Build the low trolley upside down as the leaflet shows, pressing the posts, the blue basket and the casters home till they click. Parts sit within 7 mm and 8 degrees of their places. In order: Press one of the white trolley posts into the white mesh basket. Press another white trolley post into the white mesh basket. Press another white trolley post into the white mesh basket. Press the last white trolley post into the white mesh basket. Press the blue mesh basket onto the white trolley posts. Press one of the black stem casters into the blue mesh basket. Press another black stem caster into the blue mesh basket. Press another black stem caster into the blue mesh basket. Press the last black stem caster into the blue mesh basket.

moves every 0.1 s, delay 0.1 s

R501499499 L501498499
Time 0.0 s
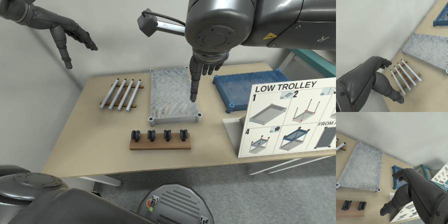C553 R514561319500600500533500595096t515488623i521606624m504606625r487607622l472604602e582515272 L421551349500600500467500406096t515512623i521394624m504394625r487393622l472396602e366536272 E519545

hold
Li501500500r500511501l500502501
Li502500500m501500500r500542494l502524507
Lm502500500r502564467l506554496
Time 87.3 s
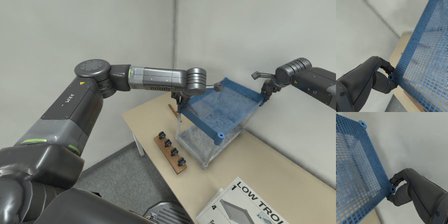C545 R622602374519598494538498592017t515529624i524562626m505560625r490543556l478542551e604548275 L511603361486599501511503401017t516471624i524440626m506438625r490457556l478458551e441551335 E519545

R498506499 L498507500
R498508499 L498510500
hold
Lt506479493i498509497
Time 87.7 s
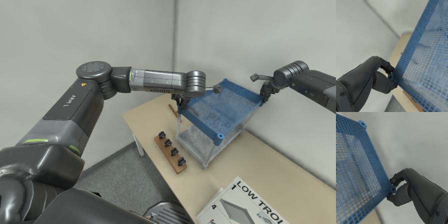C545 R623604374520598495539497592016t515529624i524562626m505560625r490543556l478542551e604549276 L512604362487599502511503401017t515471624i524440625m506438625r490457556l478458551e442552336 E519545

R498502500 L498503500
R498497500 L498499500
R498496500 L498498500
Le501497500
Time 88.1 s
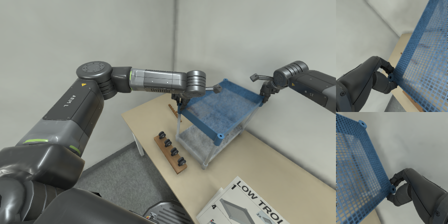C545 R623603374519598494539498592017t515529624i524562626m505560625r490543556l478542551e604548276 L512604362486599501512503401017t515471624i523440625m506438625r490457556l478458551e441552335 E519545

R498497498
hold
hold
hold
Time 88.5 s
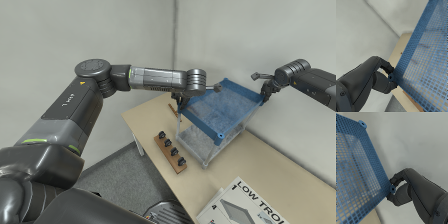C545 R622603373519598494538498592017t515529624i524562626m505560625r490543556l478542551e604548275 L511603361486599501512503401017t515471624i523440625m506438625r490457556l478458551e441550334 E519545

R498498499t501510498i499493498m500496499 L498500499500500500500t503489497i499505499m500505498
Rt499500500i500499500m500499500 Lt499500500i500501500m500501500
Rt500499500i500501500m500501500 Lt500501500i500499500m500499500
Rt500499500i500502500m500502500 Lt500502500i500498500m500498500
Rt500498499i499502499m500502499 Li500497500m500498500
R498496499t500498500i499503500m500503500 L498497499t501502500i500497500m500497500
R495483499500501500500t500492500i499510499m500511499r500499502l500499503 L500486499t500507500i500489499m500492500r500502504l500500502
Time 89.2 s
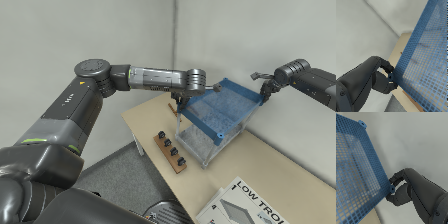C545 R622602374519598494538498592022t515527624i524565626m505563626r490543556l478542551e604548275 L511603361486599501511503401023t515474624i524437626m506436625r490457556l478458551e441550335 E519545

R490468499500501503500t500494500i500508499m501512499r500498506 L499475499499500499500t500510500i500487500m500489500r500501503l500501503
R478462497504502516500t500497500i500505499m501507499r500499505l501498506 L486473501496501495500t500507500i500489500r500502507l501503504
R466467492507504531500m501501500l500499503 L467480504492500490500r500500504l501502505
R458476489510505541500r500500502 L451493507488498486500t500501500m500498500r500500504l500500503
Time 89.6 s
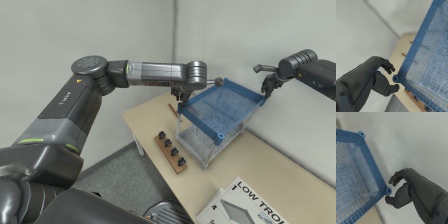C545 R618594374512599495540500592037t515521624i523573625m506574625r490541561l478540554e604544274 L510596361488599499511500401042t515482625i524425626m506426625r490458560l478460554e439547334 E519545

R454481488512505544500r500500502l500500502 L446506509486495485500r500500502l500500503e434511485
R454484489513504545500 L454519512486489487500r500500502
R454483490514504546500r500500502 L469525513487483491500l501501502
R458483492513506546500r500500502l501500502 L485531512488479496500r500500502
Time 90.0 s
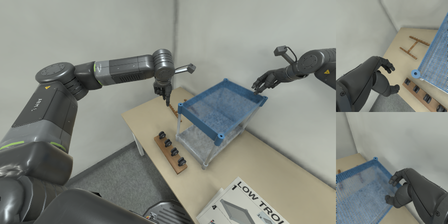C545 R597585371452587514543510590036t515522624i523573625m506572625r490541563l478540557e617551262 L492599366509598480519479404044t515483625i524424626m506424625r490459564l478461558e415553330 E519545

R463483494511508546500 L495530512490477499500r500501501
R468484494507511547500r500499501 L501530511491476501500r500501501
R472486494503513547500r500499501l500499501 L504530510491475502500
R477487494499514546500 L506530509492476503500
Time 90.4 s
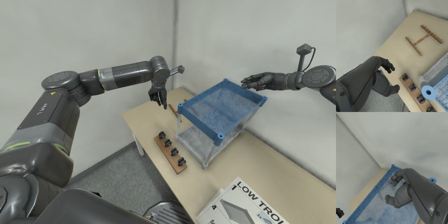C545 R583578370418548529543521588036t515522624i523573625m506572625r490541565l479540559e620560256 L489610370518594471543467416044t515483625i524424626m506424625r490459566l479461559e418558331 E519545

R478488494497513546500e505518487 L507530509492476503500
R480489494495513545500e504513489 L508530510493476504500e533512506
R480490495494514545500e503507493 L509530509493476504500
R480488495493514545500e503496495 L509529510493476504500
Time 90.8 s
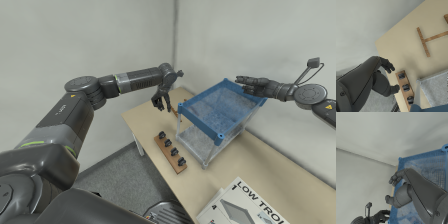C545 R573570368413489547535553577036t515522624i523572625m506572625r490540566l478539560e623567249 L493623374524591467571460442044t515483625i524424626m506424625r490460566l479461559e433564334 E519545

R479488494493513545500e501482503 L509530509492476504500
R479487494493513544500e499474507 L508528509493477504500
R480488495494512541500e495479513 L507525507494479503500
R485491496495510532500e494489513 L505519506496484502500
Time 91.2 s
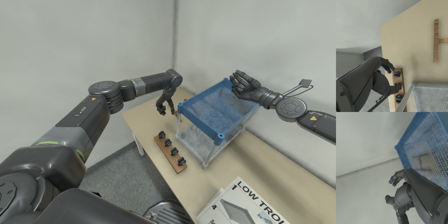C545 R567564367442449564510573567036t515522624i523572625m506572625r490540566l478539560e622559251 L497634378530589467587460471044t515483625i524424626m506424625r490460566l479461559e448570333 E519545

R489494497496507522500e495497510 L503513504497489501500
R494495498497504512500e497499506 L501506502499494501500
R496495498499502506500 L500502500
L500500499500499500500
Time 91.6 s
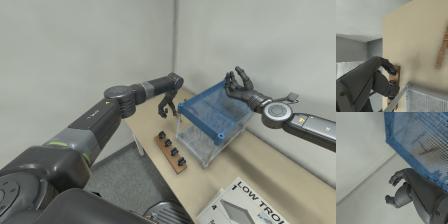C545 R564562367463440571495577563036t515522624i523572625m506572625r490540566l478539560e621557253 L498639379533589467591461485044t515483625i524424626m506424625r490460566l479461559e454571332 E519545

hold
L499498499500500500500
L499499499
hold
R499499499 B500502499
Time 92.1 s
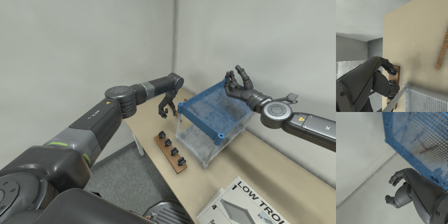C545 R564561367465439571494577563036t515522624i523572625m506572625r490540566l478539560e621557253 L498639379533589468591461486044t515483625i524424626m506424625r490460566l479461559e454572332 E519545

B500508495
B499516490
B499525484
B499534479
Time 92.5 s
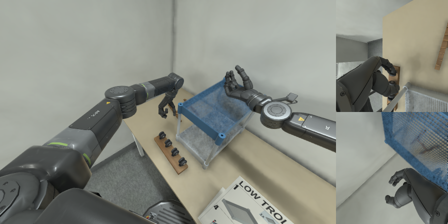C545 R563562367465439571494577563036t515522624i523572625m506572625r490540566l478539560e620557254 L497639380533589468591461486044t515483625i524424626m506424625r490460566l479461559e452572333 E519545

B500543474
B500549470
B499554466
B499559463
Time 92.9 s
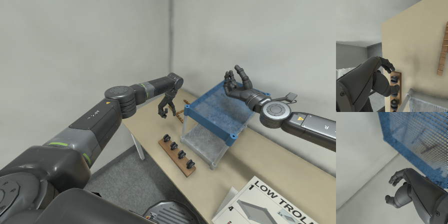C545 R563561367465439571494577563036t515522624i523572625m506572625r490540566l478539560e623557255 L498639380533589468591461486044t515483625i524424626m506424625r490460566l479461559e455572331 E519545

B500563460
B500567458
B500568458
B500569457
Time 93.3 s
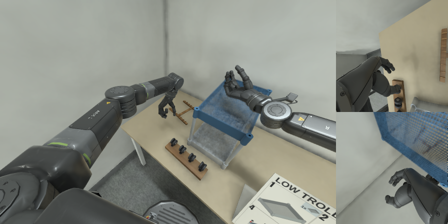C545 R564561367465439571494577563036t515522624i523572625m506572625r490540566l478539560e624557254 L498639380533589468591461486044t515483625i524424626m506424625r490460566l479461559e456572331 E519545

B500568457
B500567458
B500563461
B500559463
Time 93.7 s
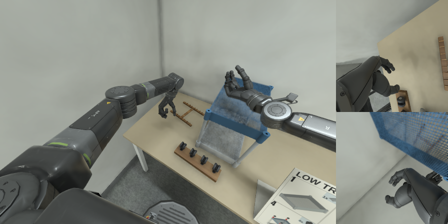C545 R564561367465439571494577563036t515522624i523572625m506572625r490540566l478539560e622557253 L499639379533589467591461486044t515483625i524424626m506424625r490460566l479461559e455572332 E519545

B499553467
B499547471
B499540475
B499532479
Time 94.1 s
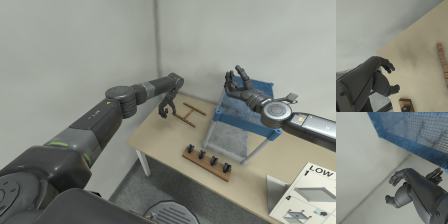C545 R564561367464439571494577563036t515522624i523572625m506572625r490540566l478539560e624557253 L499639379533589467591461486044t515483625i524424626m506424625r490460566l479461559e457572331 E519545

B499524485
B500515491
hold
hold
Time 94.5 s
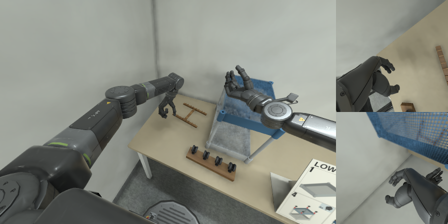C545 R564561367465439571494577563036t515522624i523572625m506572625r490540566l478539560e623557252 L499639379533589467591461486044t515483625i524424626m506424625r490460566l479461559e456572332 E519545

hold
hold
hold
hold
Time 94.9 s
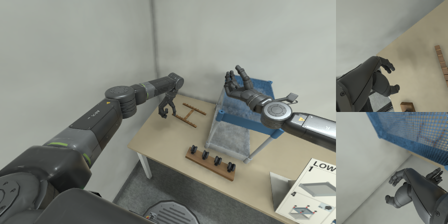C545 R564561367465439571494577563036t515522624i523572625m506572625r490540566l478539560e621557253 L498639379533589468591461486044t515483625i524424626m506424625r490460566l479461559e454572333 E519545

hold
hold
hold
R494503497494501508500t500496500i500503500m500503500
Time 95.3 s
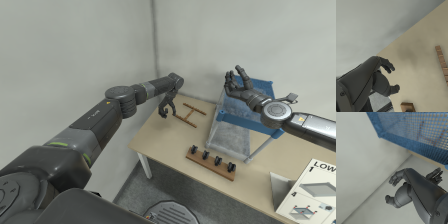C545 R564561367465439571494577563036t515522624i523572625m506572625r490540566l478539560e621557253 L498639379533589468591461486044t515483625i524424626m506424625r490460566l479461559e454572332 E519545

R487508495488503517500
R479513492482504526500
R477517491478505532500
R475519491474505536500
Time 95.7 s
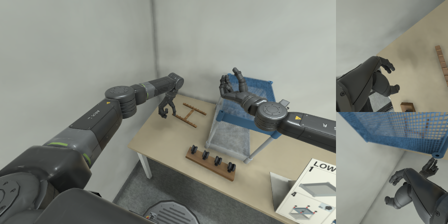C545 R559565365482445582476583550042t515518624i523575625m506575625r490540566l478539560e620554255 L498639379533589468591461486044t515483625i524424626m506424625r490460566l479461559e454572332 E519545

R475519491473506536500
R473520490473508535500
R471525488473510534500
R468531484471513532500
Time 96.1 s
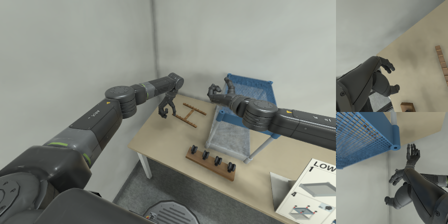C545 R550576362514481597436573523043t515518624i523575625m506575625r490540566l478539560e616552262 L498639379533589467591461486044t515483625i524424626m506424625r490460566l479461559e454572332 E519545

R466538482469516530500e478502527
R464544479468518525500e474505530
R465549478468519522500e472511530
R470553478469519521500e474519525
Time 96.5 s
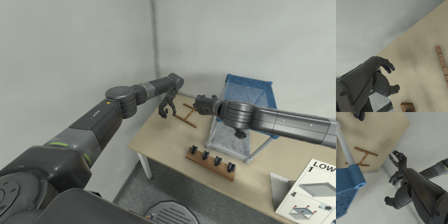C545 R537596355534530589417554514043t515518624i523575625m506575625r490540566l478539560e607554273 L499639379533589467591461486044t515483625i524424626m506424625r490460566l479461559e455572332 E519545

R477555479469520522500
R485557481470521524500
R493560482471521525500
R501562483472521527500
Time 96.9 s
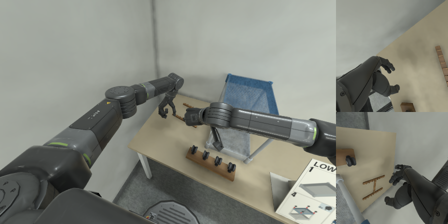C545 R531620346538572557408532521043t515518624i523575625m506575625r490540566l478539560e601566277 L499639379533589468591461486044t515483625i524424626m506424625r490460566l479461559e455572332 E519545

R506562485474521528500
R510562486476521528500e508538481
R512559487477520527500
R511547489482515521500
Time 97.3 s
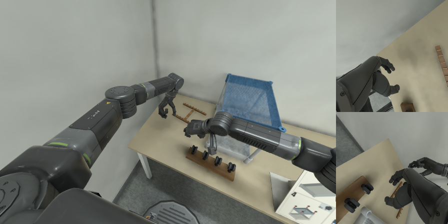C545 R532642340521595524408510538043t515518624i523575625m506575625r490540566l478539560e603577273 L498639379533589468591461486044t515483625i524424626m506424625r490460566l479461559e454572332 E519545

R507532493488510514500
R504517496494506508500
R502508497497503504500
hold
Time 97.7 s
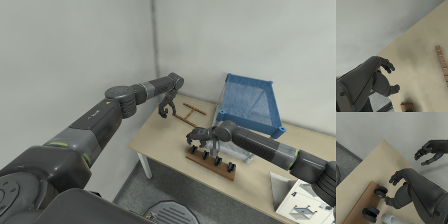C545 R534654337504600507413500549043t515518624i523575625m506575625r490540566l478539560e604587267 L498639379533589468591461486044t515483625i524424626m506424625r490460566l479461559e454572332 E519545

hold
R500499499500500500500
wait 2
R500513500500501500500t501502500
R500526500t501507500i500498500m500498500r500500499l501501499
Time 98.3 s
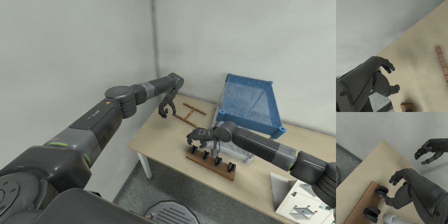C545 R534656337504600507413500549042t515518624i523575625m506575625r490540566l478539560e603588267 L498639379533589468591461486044t515483625i524424626m506424625r490460566l479461559e454572332 E519545

R500532499500501500500t500502500r500500501l501500500
R500524499t500504500r501500500
R500515499t500509498i500495499m500495499r500500498l500500498
R500507499t500501500i501500500m500499500r499500500l500501500
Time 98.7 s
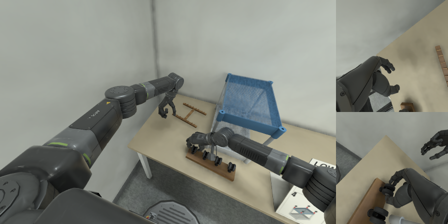C545 R534666337504600507413500550034t515524624i523573625m506573625r491540566l479539559e601593266 L498639379533589467591461486044t515483625i524424626m506424625r490460566l479461559e454572332 E519545

R500502499t500497501i500500501r500500501l500500501
Ri500502501m500502501l500500501
hold
hold
hold
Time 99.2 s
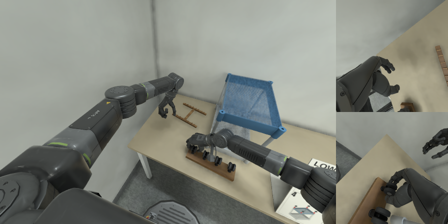C545 R534667337504600507413500550037t515521625i524573626m506573625r491540566l479539559e600593266 L498639379533589467591461486044t515483625i524424626m506424625r490460566l479461559e454572332 E519545

hold
hold
R501499500
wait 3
Rt500505500i500497500m500497500
Rt500507500i500494500m500495500
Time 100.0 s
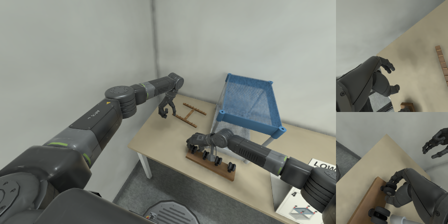C545 R535667337504600507414500550037t515521625i524573626m506573625r491540566l479539559e600593266 L498639379533589467591461486044t515483625i524424626m506424625r490460566l479461559e454572332 E519545

Rm500495500
Rt500506500i500494500m500495500
Rt500504499i500498499m500499499
Rt501510497i499495498m500496498r499500498l500500499
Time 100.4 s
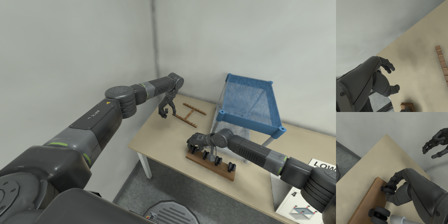C545 R535667337504600507414500550027t515526625i524568626m506568626r491540566l479539559e600593266 L498639379533589467591461486044t515483625i524424626m506424625r490460566l479461559e454572332 E519545

Rt501517495i499493498m500494497r500500497l501500497
Rt502518494i499491498m500492497
Rr500500497
Rr500500497l500500498
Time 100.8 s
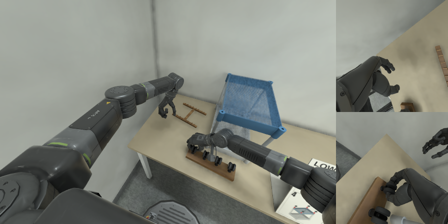C545 R535667337504600507414500550025t515528624i524568625m507568625r491540564l479539557e600593266 L498639379533589467591461486044t515483625i524424626m506424625r490460566l479461559e454572332 E519545

Rl500500498
R500496499t501516496r500500497l500500498
R500485499r500500497l500501498
R500471499
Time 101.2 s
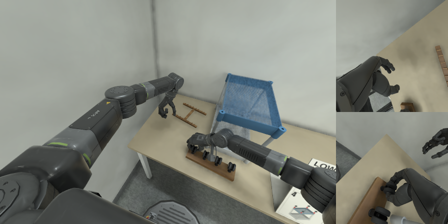C545 R535667337504600507414500550025t515528624i524568625m507568625r490540560l479539555e600593266 L498639379533589467591461486044t515483625i524424626m506424625r490460566l479461559e454572332 E519545

R499461499r500501497l500501498e510480503
R499456498500501500500e511477503
R499450497498504498500e510473505
R499442495496508496500t502517495r499501499l500501499e508469508
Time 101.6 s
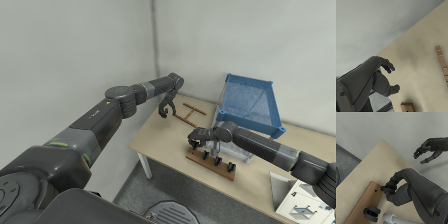C545 R535649337505600506415501552025t515528624i524568625m507568625r491541557l479540552e605584267 L498639379533589467591461486044t515483625i524424626m506424625r490460566l479461559e454572332 E519545

R499434494493514495500e506464510
R502429494492519494500e504460511
R508428496493524495500r500501499l500501499e504458509
R514429499495527496500
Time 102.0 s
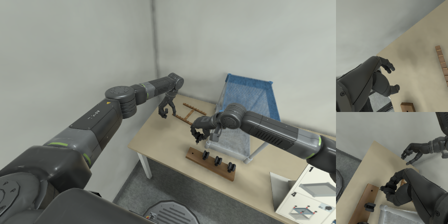C545 R535627335511599497426511567025t515528624i524568625m507568625r490542557l478541552e607574269 L498639379533589467591461486044t515483625i524424626m506424625r490460566l479461559e454572332 E519545

R520432501496530497500
R523436502497531497500
R525441504499532498500
R525446506500532498500
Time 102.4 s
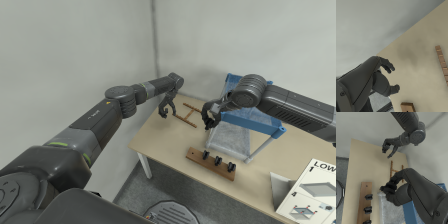C545 R544599335512598487463516592025t515528624i524568625m507568625r490542556l478542551e609555270 L498639379533589467591461486044t515483625i524424626m506424625r490460566l479461559e454572332 E519545

R524452508502532497500e498467501
R522459510503531497500
R521467512506530496500
R519474514507530496500
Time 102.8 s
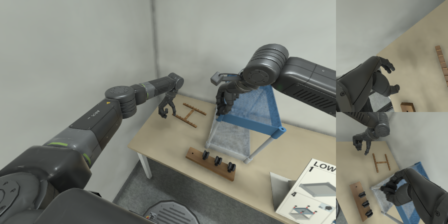C545 R553584338509599486500514599025t515528624i524568625m507568625r490542556l478542551e609546270 L498639379533589468591461486044t515483625i524424626m506424625r490460566l479461559e454572332 E519545

R517481515508529495500
R516487515508527495500
R511501510506519496500
R506513505504511498500
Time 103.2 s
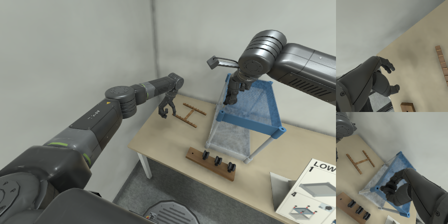C545 R560578345512599493539502592025t515528624i524568625m507568625r490542556l478542551e604541274 L498639379533589467591461486044t515483625i524424626m506424625r490460566l479461559e455572332 E519545

R502516501
R501510500501501499500
R500504499500500499500
hold
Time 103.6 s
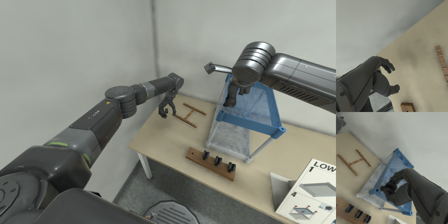C545 R561583346513599494543500590025t515528624i524568625m507568625r490542556l478542551e604543274 L498639379533589467591461486044t515483625i524424626m506424625r490460566l479461559e454572332 E519545

hold
hold
R499504498
R499509497499500500500
R499511497
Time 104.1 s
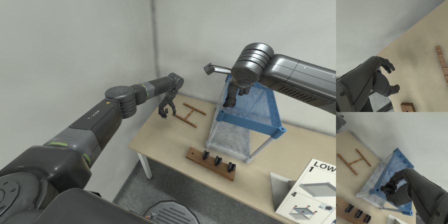C545 R560584345513599494543500591025t515528624i524568625m507568625r490542556l478542551e604544275 L498639379533589468591461486044t515483625i524424626m506424625r490460566l479461559e454572332 E519545

R499507498e499501501
R499506499
R500505499
R500503499t503517496i499491498r500501500
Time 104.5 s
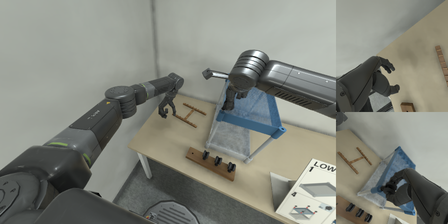C545 R560588345513599493543501590025t515528624i524568625m507568625r490542556l478542551e604545275 L498639379533589467591461486044t515483625i524424626m506424625r490460566l479461559e454572332 E519545

hold
hold
R499499499
hold
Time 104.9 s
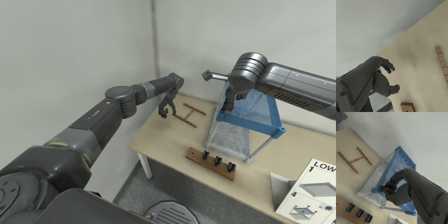C545 R560588345513599493543501590025t516528625i524568626m507568625r490543556l478542551e604545275 L498639379533589467591461486044t515483625i524424626m506424625r490460566l479461559e454572332 E519545

hold
R500506499t502520493i498488497m499490497
R500512499t503531487i498482494m499485495
R500516499t504535485i497481494m499484494
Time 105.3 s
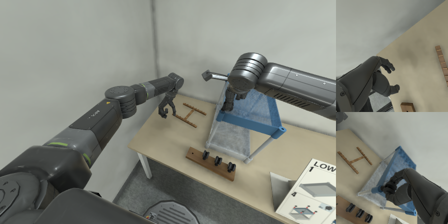C545 R560590345513599493543501590025t516528625i524568626m506568625r490543556l478542551e604547275 L498639379533589468591461486044t515483625i524424626m506424625r490460566l479461559e454572332 E519545

R500514499t504535484i497480493m499483493
R499513498
R500515498
R500515499
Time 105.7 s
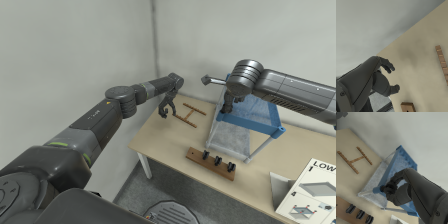C545 R561592346513599495543499590023t515529624i522568625m505568625r490543556l478542551e605548275 L499639380533589468591461486044t515483625i524424626m506424625r490460566l479461559e455572333 E519545

R500512498
R499506498
R499499498
R499498498
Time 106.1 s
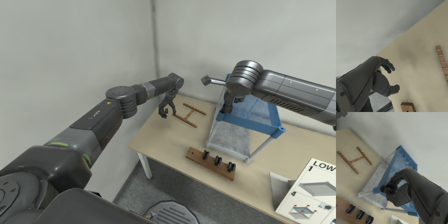C545 R561592346513599494543500590024t514529624i522567625m505567624r490543556l478542551e605548275 L499639380533589467591461486044t515483625i524424626m506424625r490460566l479461559e455572333 E519545

hold
Rt504536484i499481494
hold
hold
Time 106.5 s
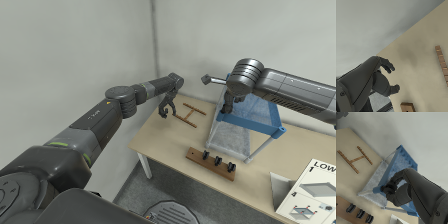C545 R560592345513599493543501590024t515529624i523567625m505567625r490543556l478542551e604548275 L498639379533589467591461486044t515483625i524424626m506424625r490460566l479461559e454572332 E519545

Rt502519494i499490497m500491497
Rt500499500i499500500m500499500
Ri499501500m500501500
Rt500498500i499501500m500501500
Rt500498500i500501500m500501500
